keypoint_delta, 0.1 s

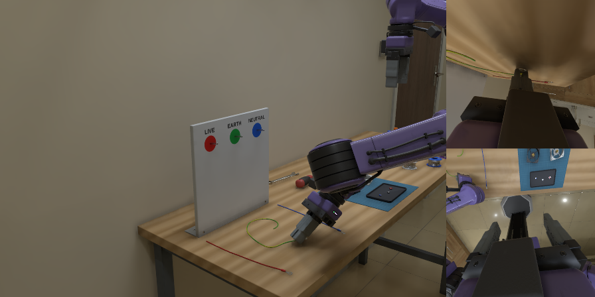R 486 138 1155, 0 100 0, 61 0 79, 94. L 181 517 973, -67 70 -23, 36 4 -93, 4. Camera 1340, -1 27 96, 100 3 0

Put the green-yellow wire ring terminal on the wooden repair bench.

R500500500 L501503500497499503501501495
